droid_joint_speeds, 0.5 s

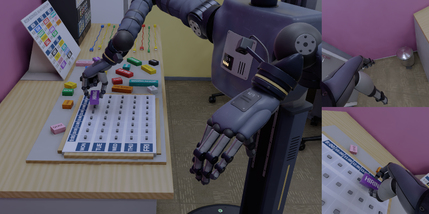R joints -28 98 6 133 39 -61 87, 424 -379 77, 0 0 -100, 93 -38 0, 15, tips 15 27 124, 15 68 125, 6 44 63, -10 42 56, -22 41 51. L joints 80 86 -55 126 81 -82 39, 440 360 276, 0 0 -100, -100 0 0, 96, tips 15 12 123, 21 -106 124, 4 -106 125, -13 -107 122, -28 -104 102. Torso joints 653. Base. Camera 790 743 638, -44 -77 -46, -88 48 3

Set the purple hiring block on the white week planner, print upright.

[0.63, 0.17, -0.88, 0.26, -0.24, -0.03, 0.46, 1.00, 0.000, 0.000, 0.000, 0.000, 0.000, 0.000, 0.000, 0.000, 0.000, 0.000, 0.000, 0.000, 0.000, 0.000, 0.000, -0.01, 0.00, 0.00, 0.01, -0.01, 0.01, 0.00, 0.00, 0.000, 0.000, 0.000, 0.000, 0.000, 0.000, 0.000, 0.000, 0.000, 0.000, 0.000, 0.000, 0.000, 0.000, 0.000, 0.003, 0.000, 0.000, 0.000]
